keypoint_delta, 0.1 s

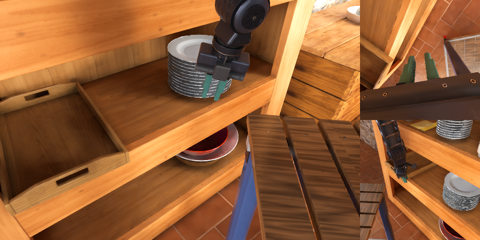R 81 354 548, -16 97 15, 98 18 -12, 21. Camera 567, 0 63 78, 100 -1 0

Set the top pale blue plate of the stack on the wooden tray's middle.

R528507538487495495485500486
